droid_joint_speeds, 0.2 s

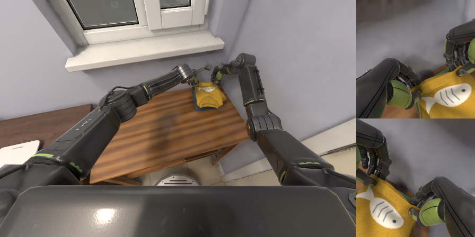R joints 51 15 -13 58 35 -71 -10, 670 -217 92, -4 15 -99, 96 27 1, 3, tips 16 40 123, 21 57 125, 4 58 125, -12 51 122, -28 54 109. L joints 68 -2 -76 52 36 -48 74, 656 -112 93, 9 -39 -91, -100 -5 -7, 4, tips 16 -40 122, 21 -60 124, 5 -59 125, -12 -56 121, -28 -58 109. Torso joints 420. Base. Head 0 57. Camera 94 -2 595, 54 0 -84, 0 -100 0

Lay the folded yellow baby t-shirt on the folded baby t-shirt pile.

[-0.01, -0.01, -0.01, -0.02, -0.01, 0.03, 0.00, 1.00, 0.000, 0.000, 0.000, 0.000, 0.000, 0.000, 0.000, 0.000, 0.000, 0.000, 0.000, 0.000, 0.000, 0.000, 0.000, 0.04, 0.01, -0.10, -0.05, 0.09, 0.07, 0.02, 1.00, 0.000, 0.000, 0.000, 0.000, 0.000, 0.000, 0.000, 0.000, 0.000, 0.000, 0.000, 0.000, 0.000, 0.000, 0.000, 0.005, 0.000, 0.000, 0.00, 0.00, 0.00]
